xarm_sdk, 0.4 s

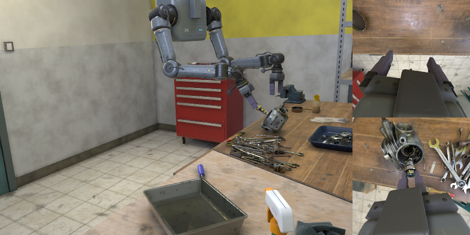R 586 -88 936, 45 25 -86, 48 -88 0, 22. L 512 291 947, 0 0 -100, 0 -100 0, 94. Base. Camera 1503 -1610 1317, -69 69 -24, 71 70 -4
right.set_servo_cartesian([586.4, -87.8, 935.6, -179.7, -30.7, 28.7])
right.set_gripper_position(195)
left.set_servo_cartesian([511.5, 291.1, 946.8, -180.0, 0.0, 0.0])
left.set_gripper_position(850)
base.move(0.0, 0.0, 0.0)

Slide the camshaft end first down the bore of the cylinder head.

right.set_servo_cartesian([590.8, -85.0, 932.8, -179.6, -31.3, 29.1])
right.set_gripper_position(1)
left.set_servo_cartesian([511.8, 291.2, 946.9, -180.0, 0.0, 0.0])
